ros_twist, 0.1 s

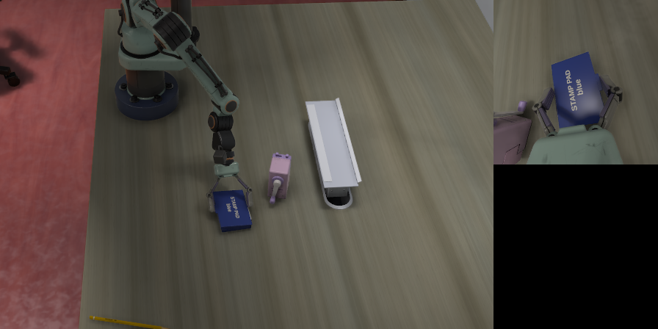R 407 231 24, 71 13 -70, 19 -98 0, 77. Camera 1547 227 1311, -71 2 -71, 1 100 3

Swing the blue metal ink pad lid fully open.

twist: {linear: {x: 0.005, y: -0.006, z: 0.008}, angular: {x: -0.28, y: -0.02, z: 0.03}}
gripper: {position: 0.062}
